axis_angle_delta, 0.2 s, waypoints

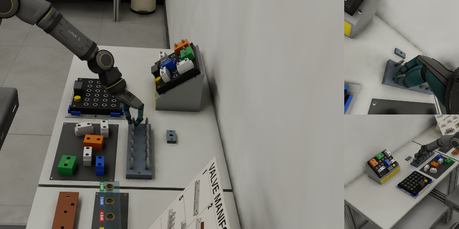R 570 2 41, 0 0 -100, 91 -42 0, 3, tips 12 31 105, 18 48 106, 3 45 105. Base. Camera 568 -1222 880, 8 83 -55, 100 -5 8

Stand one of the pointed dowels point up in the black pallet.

position: 0.0 0.1 0.9; gripper: 0.0; thumb: 0.0 0.4 -0.2; index: 0.0 -0.3 -0.1; middle: 0.0 0.0 0.0
base: 0.0 0.0 0.0
